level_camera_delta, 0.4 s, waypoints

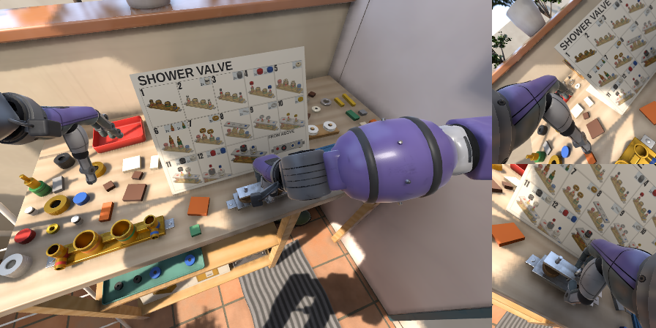R 44 457 280, 0 100 0, -33 0 94, 14, tips 17 26 106, 17 66 108, 6 43 74, -10 40 66. L -285 310 272, 0 100 0, 0 0 -100, 96, tips 15 12 123, 21 -106 124, 4 -106 125, -13 -107 122. Base. Head 0 52. Camera 488, 0 78 62, 100 0 0

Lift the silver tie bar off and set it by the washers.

R500493500500500500486t501510497i502490496m501500495r500500495 L500500500 B500500500
